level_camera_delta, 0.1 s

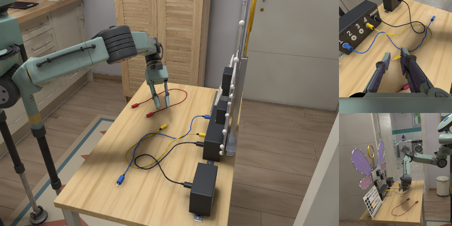R -24 581 942, 21 66 -72, -96 0 -27, 26. Base. Camera 675, 0 55 83, 100 -1 0

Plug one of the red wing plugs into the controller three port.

R494505514506527501500 B500500500
